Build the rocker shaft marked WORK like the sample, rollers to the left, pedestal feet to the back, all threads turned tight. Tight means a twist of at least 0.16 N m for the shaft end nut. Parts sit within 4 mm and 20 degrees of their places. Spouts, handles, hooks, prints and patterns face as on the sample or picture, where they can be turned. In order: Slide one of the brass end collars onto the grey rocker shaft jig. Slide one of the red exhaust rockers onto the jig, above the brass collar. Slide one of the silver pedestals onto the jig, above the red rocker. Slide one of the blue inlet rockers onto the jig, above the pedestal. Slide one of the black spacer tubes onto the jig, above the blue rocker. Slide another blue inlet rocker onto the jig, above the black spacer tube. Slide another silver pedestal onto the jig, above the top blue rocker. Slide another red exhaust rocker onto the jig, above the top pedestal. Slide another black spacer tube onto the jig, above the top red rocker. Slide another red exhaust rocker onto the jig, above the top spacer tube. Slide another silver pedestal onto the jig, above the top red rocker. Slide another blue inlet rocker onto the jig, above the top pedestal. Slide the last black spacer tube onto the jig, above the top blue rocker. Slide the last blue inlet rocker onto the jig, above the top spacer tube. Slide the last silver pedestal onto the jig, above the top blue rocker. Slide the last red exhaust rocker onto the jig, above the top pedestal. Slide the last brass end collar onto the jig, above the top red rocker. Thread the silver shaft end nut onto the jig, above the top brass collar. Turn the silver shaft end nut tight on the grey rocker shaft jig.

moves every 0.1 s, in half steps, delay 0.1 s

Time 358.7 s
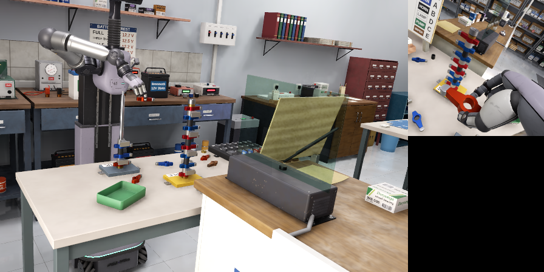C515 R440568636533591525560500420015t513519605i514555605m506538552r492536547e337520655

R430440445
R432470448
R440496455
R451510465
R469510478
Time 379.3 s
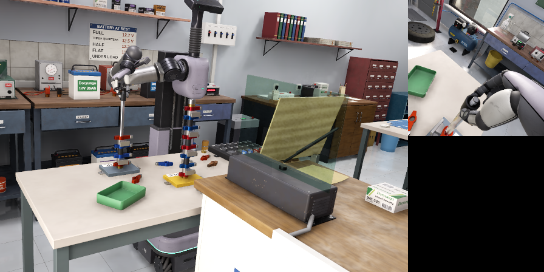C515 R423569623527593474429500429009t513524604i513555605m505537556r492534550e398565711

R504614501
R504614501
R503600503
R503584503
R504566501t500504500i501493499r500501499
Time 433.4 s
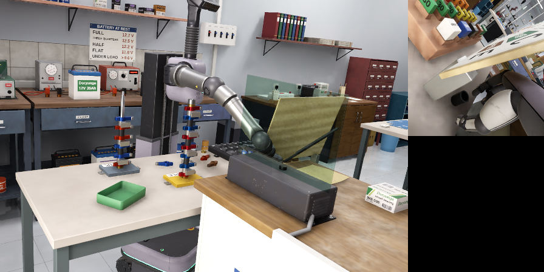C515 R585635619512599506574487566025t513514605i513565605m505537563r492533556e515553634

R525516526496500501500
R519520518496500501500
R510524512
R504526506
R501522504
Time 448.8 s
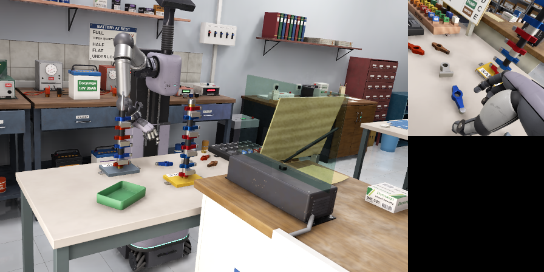C515 R453623655524591535582501442037t512505605i512574605m505537562r492534556e410520685

R550554490
R537546492
R521530495
hold
hold
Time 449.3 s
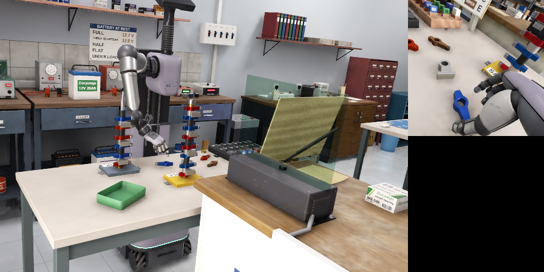C515 R464635653524591535581500442037t512505605i512574605m505537562r492534556e415531681

hold
hold
hold
R500498500
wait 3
R516508502t500502500i500496500
R531520503t500503500
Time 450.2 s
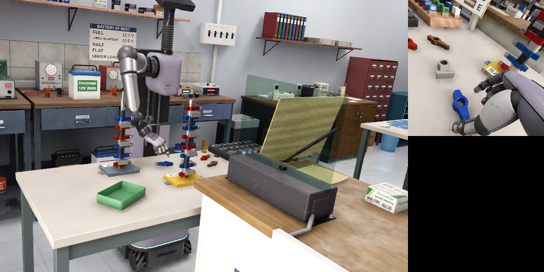C515 R464635652525591534581500442037t512505605i512573605m505537562r492534556e415532680

R533530501i500496500
R527534501t500503500i500498500e526532492
R516532502
R508530503i500496500r500500499
R504526501i500499500r500500499
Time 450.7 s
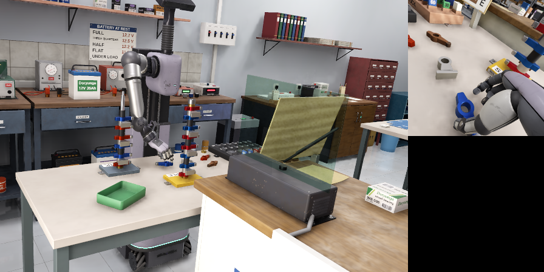C515 R469642652524591535581500442032t512509605i513569605m505537562r492534556e420538679

R502520501t500502500i500496500
R501514503t500501500i500501500r500500501
Rr500500501
hold
hold
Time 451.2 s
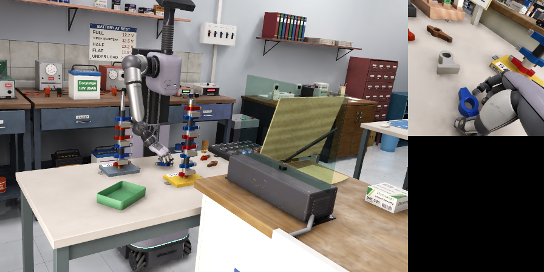C515 R470646652525591535581500442030t512510605i513568605m505537562r492534556e421542679

Rt500504500i500495500
hold
Rt500504500i500495500
Rt500505500i500494500
Ri500494500
Rt500505500i500494500
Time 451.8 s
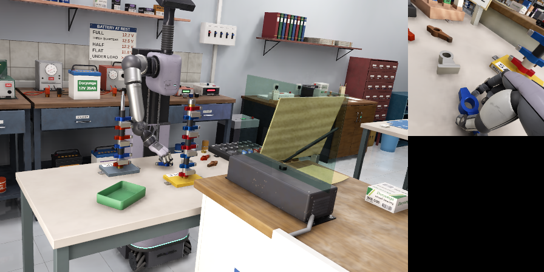C515 R470646652525591534581500442021t513515605i513561606m505537562r492534556e420542679

Rt500505500i500494500
Rt500506500i500494500
Rt500501500i500497500
Rt500506498i501493498r500500499
Rt501512497i502488496m500500497r500500497
Rt501516496i502485495
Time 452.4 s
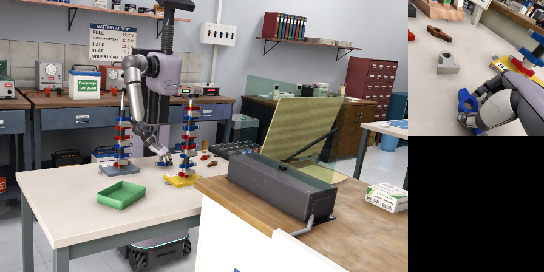C515 R470645652525591534581500442016t513518605i513556606m505537562r492534556e420542679

R501492503i502487496
R502468501t501516496i502486496m500500497r500500498
R501436498r500500498
R497406490500502500500m500500497r500500498
R489388483500508500500
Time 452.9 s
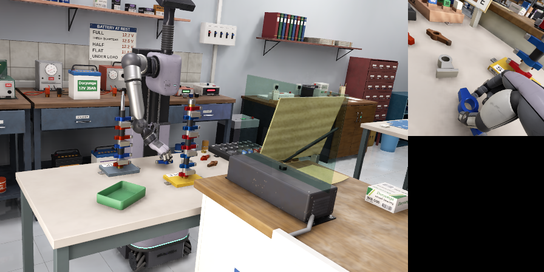C515 R470641652525591534581500442014t512520604i513555605m505537558r492534552e420538679

R485394478499520502500m500500497r500500498e484410528
R482410474497532501500e475424529
R482428472497540503500e465442528
R484440473497544503500t502515496m500501498r500501498e453456525
R483446475496544505500
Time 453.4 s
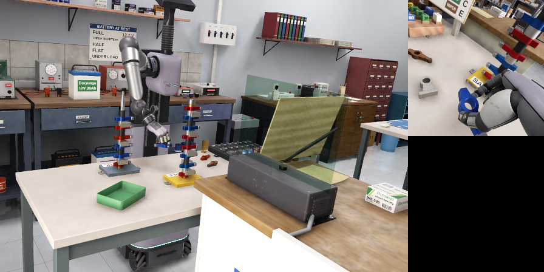C515 R467621647529591529571500429014t512520604i513555605m506537554r492534549e415521684

R484450479497544508500e417486523
R483450481497544508500e383520524
R484448479497544509500i502485495r500501499e379542523
R481446476495544509500e405540521
R482446474495544509500e445520518
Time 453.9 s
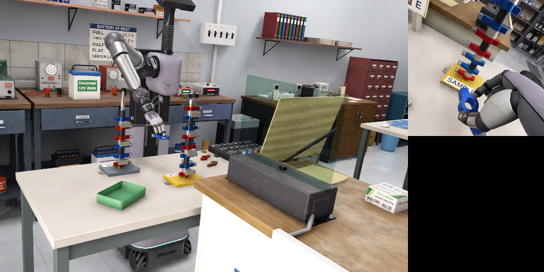C515 R463610641532593517544501410014t513520604i512555606m506538553r492535548e395520690

R483448477495544509500e471502515
R485448478497546509500e490488511
R480448478499546510500
R480448478499544508500
R480450480499544508500
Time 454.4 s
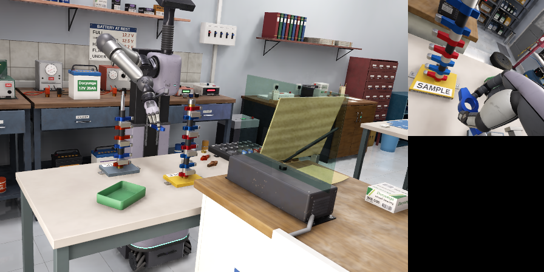C515 R459599635529596504512500401014t513520604i512555605m506538553r492536547e388521693

R480448480500544506500
R479446482500546506500
R478446484501546504500
R477448487499546502500
R474448489500546500500
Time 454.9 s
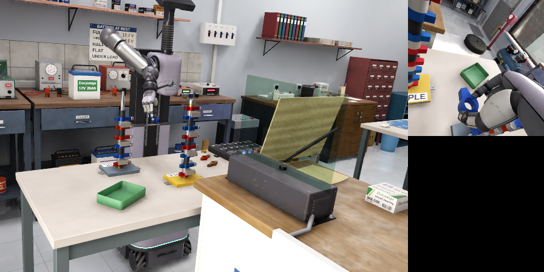C515 R454588630524597495478500402014t513520604i512555605m506538553r492536547e392514695

R473448492498544499500
R472446496499544497500
R470448502497544497500
R470448506497546497500
R468450512497546497500
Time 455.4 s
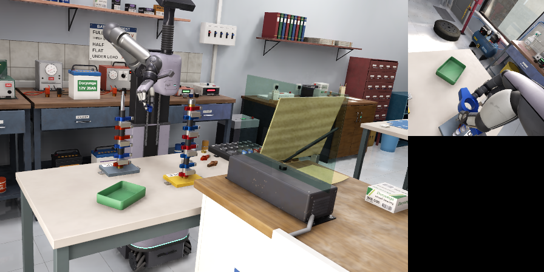C515 R448577628523596486447500415014t513520604i512555605m506538553r492536547e394508698

R467450514495546496500
R466454518495544496500
R465456521495544496500
R464456523493544495500
R464458523493544495500
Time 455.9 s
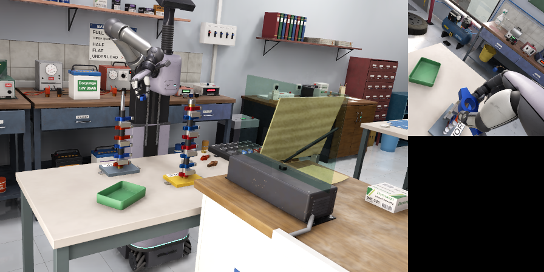C515 R440567630519595475422500438014t513520604i512555605m506538553r492536547e394503702

R463458521492544497500t500515496r500501500
R462460516494546498500
R460462505496546499500
R460466492496546499500
R461476473498544499500
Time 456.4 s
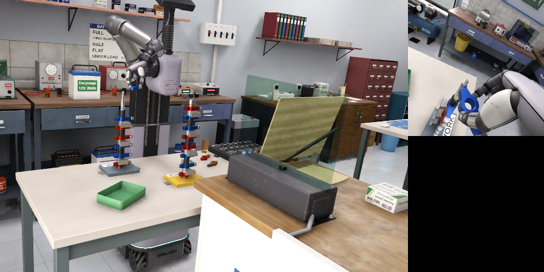C515 R432558634512593466405500468014t512520604i512555605m506538553r492537547e394500705

R464488457497540501500
R471502451499530502500
R478512454500518500500
R486512469500508500500
hold
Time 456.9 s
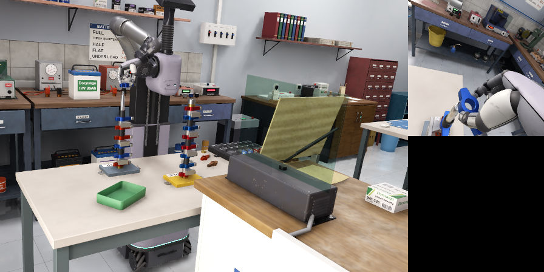C515 R424556625502593463400500494014t512520604i512555605m506538553r492537547e401501701

hold
hold
hold
hold
R502502501498502499500
R502508501
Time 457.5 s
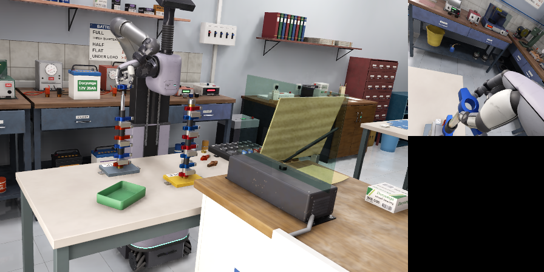C515 R423557623502593463400500495014t512520604i512555605m506538553r492537547e401502700

R502518501
R502524501
R501528503500502500500
R501530503500506500500
R503532503500514500500
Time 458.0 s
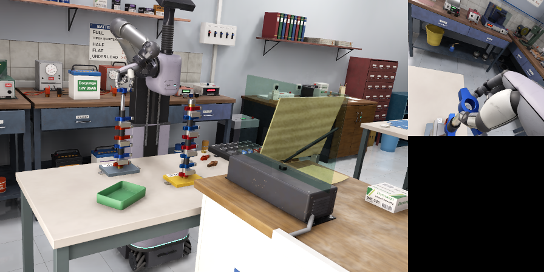C515 R423561623502593462400500496014t512520604i512555605m506538553r492537547e402503699

R503536503500520500500
R504546501500530500500t502515496
R504554501500536500500
R504554501500536500500
R504548501500530500500
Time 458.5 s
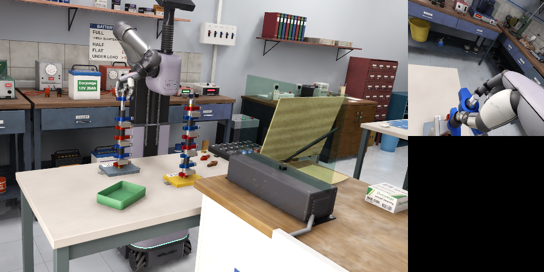C515 R423571623495593463401500513014t512520604i512555605m506538553r492537547e407506694

R503538503500520500500
R501528503
R501516503
hold
R501502503
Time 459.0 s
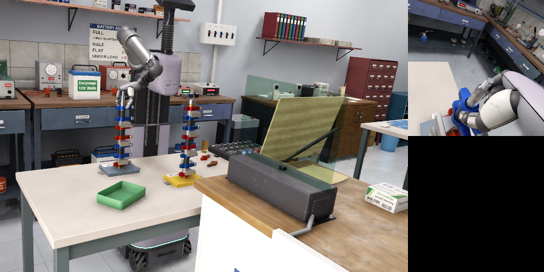C515 R423579623490593464404500527014t512520604i512556605m506538553r492537547e411511690

hold
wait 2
R502498501t501507499i501492498
R502496501t499500500i500500501
R502494501t500498500i500501500
R501490503t500497500i500502500
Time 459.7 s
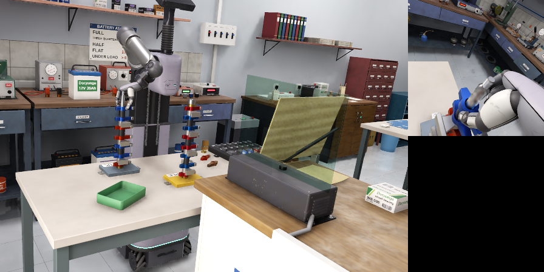C515 R423579623490593464404500527015t512520604i512556606m506538553r492537547e412511690

R501478503t500496500i500503499
R504468508t500493500i500509499m500499502r500499502
R514464526t500485500i500517499m500499505r500499504
R527474548t501484500i501518500m500498506r500499504
R550504563t501488500m500499506r500499505
